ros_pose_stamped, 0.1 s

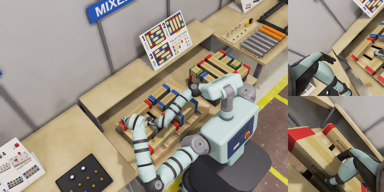R 464 201 153, 0 0 -100, 100 3 0, 52, tips 13 8 105, 17 72 105, 3 72 105. L 396 400 495, 0 0 -100, -100 0 0, 81, tips 13 10 103, 18 -89 104, 3 -90 105. Base. Camera -234 722 1674, 50 -35 -80, -67 -74 -9
right_pose: {position: {x: 0.4637, y: 0.2007, z: 0.1532}, orientation: {x: -0.695, y: -0.719, z: -0.001, w: 0.002}}
right_gripper: {position: 0.0516}
right_thumb: {thumb_x: 0.0129, thumb_y: 0.0081, thumb_z: 0.1047}
right_index: {index_x: 0.0171, index_y: 0.0720, index_z: 0.1054}
right_middle: {middle_x: 0.0032, middle_y: 0.0725, middle_z: 0.1052}
left_pose: {position: {x: 0.3965, y: 0.3999, z: 0.4949}, orientation: {x: -0.707, y: 0.707, z: 0.001, w: 0.000}}
left_gripper: {position: 0.0806}
left_thumb: {thumb_x: 0.0127, thumb_y: 0.0103, thumb_z: 0.1033}
left_index: {index_x: 0.0178, index_y: -0.0891, index_z: 0.1043}
left_middle: {middle_x: 0.0034, middle_y: -0.0895, middle_z: 0.1052}
base: {forward: 0.0000, left: 0.0000, turn_left: 0.000}

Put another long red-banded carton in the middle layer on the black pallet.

right_pose: {position: {x: 0.4643, y: 0.2005, z: 0.1803}, orientation: {x: -0.695, y: -0.719, z: -0.002, w: 0.001}}
right_gripper: {position: 0.0369}
right_thumb: {thumb_x: 0.0165, thumb_y: 0.0509, thumb_z: 0.0911}
right_index: {index_x: 0.0166, index_y: 0.0430, index_z: 0.0995}
right_middle: {middle_x: 0.0035, middle_y: 0.0555, middle_z: 0.1022}
left_pose: {position: {x: 0.3964, y: 0.3997, z: 0.4950}, orientation: {x: -0.707, y: 0.707, z: 0.001, w: 0.000}}
